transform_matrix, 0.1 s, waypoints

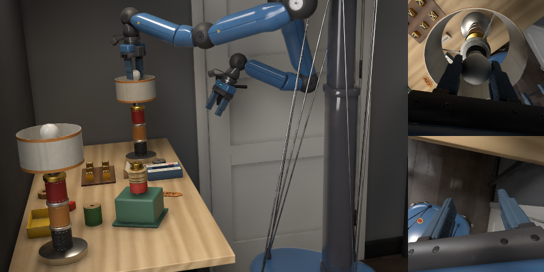R 374 -164 174, 49 9 -87, 49 -85 19, 68. L 682 -57 349, 0 0 -100, -62 -78 0, 44. Base. Camera 407 2036 659, 1 -96 -26, -100 1 -4
right matrix: 0.721 0.490 0.491 0.374 0.518 -0.851 0.089 -0.164 0.461 0.190 -0.867 0.174; gripper: 0.068
left matrix: 0.784 -0.621 -0.001 0.682 -0.621 -0.784 -0.002 -0.057 0.000 0.002 -1.000 0.349; gripper: 0.044
base: 0.000 0.000 0.000

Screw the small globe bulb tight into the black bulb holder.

right matrix: 0.721 0.488 0.492 0.374 0.515 -0.852 0.089 -0.164 0.463 0.189 -0.866 0.174
left matrix: 0.784 -0.621 0.000 0.682 -0.621 -0.784 -0.003 -0.057 0.002 0.002 -1.000 0.340; gripper: 0.041
